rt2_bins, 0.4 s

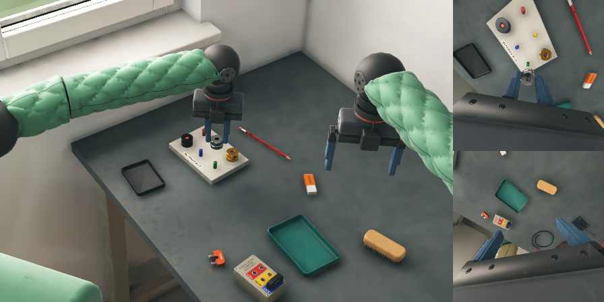R 617 -511 1125, 0 0 -100, 0 -100 0, 110. L 876 -220 940, 0 0 -100, 0 -100 0, 29. Camera -441 -291 2103, 74 3 -68, 7 -100 4

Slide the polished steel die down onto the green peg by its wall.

0 128 128 128 128 128 128 0 129 129 118 128 128 128 255
